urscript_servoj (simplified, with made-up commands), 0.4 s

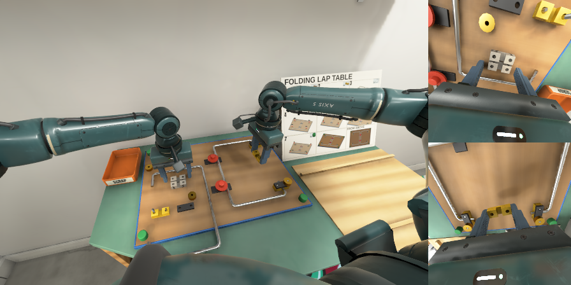R joints 94 63 -99 109 -90 84 -44, 426 -295 74, -1 0 -100, 100 0 -1, 47. L joints 91 8 -104 83 94 -76 68, 460 -21 34, -1 -1 -100, 10 99 -1, 66. Torso joints 332. Base. Head -19 41. Camera 109 -27 468, 71 -24 -66, -32 -95 0
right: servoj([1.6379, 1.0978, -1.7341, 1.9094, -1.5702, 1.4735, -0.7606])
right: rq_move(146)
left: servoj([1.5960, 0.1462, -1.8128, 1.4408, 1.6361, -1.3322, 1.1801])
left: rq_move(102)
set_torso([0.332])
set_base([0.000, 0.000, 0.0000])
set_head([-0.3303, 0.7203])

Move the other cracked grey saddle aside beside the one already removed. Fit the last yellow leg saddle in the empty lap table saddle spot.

right: servoj([1.6073, 0.7129, -1.6807, 1.7057, -1.5452, 1.4912, -1.1186])
right: rq_move(159)
left: servoj([1.6502, 0.2751, -1.7710, 1.5188, 1.6670, -1.3914, 1.1241])
set_base([0.000, 0.000, 0.0002])
